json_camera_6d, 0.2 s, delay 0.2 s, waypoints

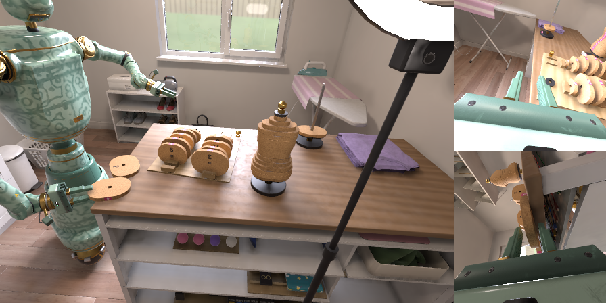R -524 156 895, 92 -18 35, -4 84 54, 32. L -319 -335 1381, 92 35 15, -6 52 -85, 29. Base. Camera 1443, 5 -84 -53
{"right": {"position": [-0.524, 0.156, 0.895], "rotation": [0.395, 0.507, -0.766, -0.039, 0.842, 0.538], "gripper": 0.032}, "left": {"position": [-0.319, -0.335, 1.381], "rotation": [0.379, -0.778, -0.500, -0.057, 0.520, -0.852], "gripper": 0.029}, "base": [0.000, 0.000, 0.000]}

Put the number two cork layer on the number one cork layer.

{"right": {"position": [-0.525, 0.156, 0.895], "rotation": [0.392, 0.502, -0.771, -0.038, 0.846, 0.531], "gripper": 0.000}, "left": {"position": [-0.320, -0.335, 1.381], "rotation": [0.379, -0.778, -0.501, -0.057, 0.521, -0.852], "gripper": 0.029}, "base": [0.000, 0.000, 0.000]}
